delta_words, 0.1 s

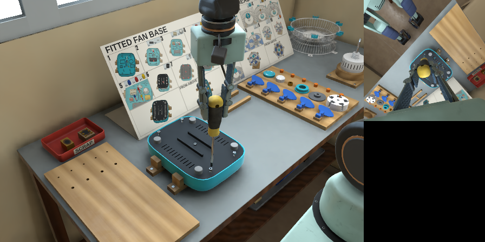R 67 437 641, 1 100 0, -98 1 -21, 31. Base. Camera 1469, -1 59 81, 100 1 0

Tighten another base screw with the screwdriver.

R right 0 tipaway 0 close 9 B500500500
